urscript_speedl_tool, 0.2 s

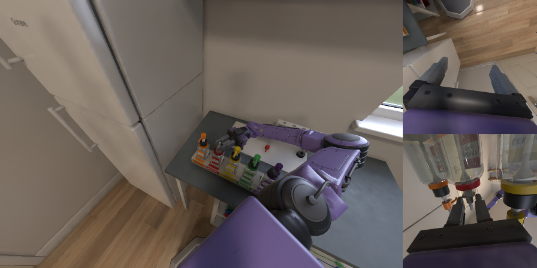R 87 478 391, -86 -1 -51, 51 0 -86, 25. L -399 115 26, 0 100 0, -79 0 -61, 94. Base. Head -38 46. Camera 649, 0 72 69, 100 0 0

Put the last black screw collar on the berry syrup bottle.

speedl(in_tool([-0.110, 0.010, -0.020, 0.02, 0.08, 0.10]), a=5) # right
rq_move(186) # right
speedl(in_tool([0.000, 0.000, 0.000, 0.00, 0.00, 0.00]), a=5) # left
rq_move(0) # left
set_base([0.000, 0.000, 0.00])
set_head([0.00, 0.00])
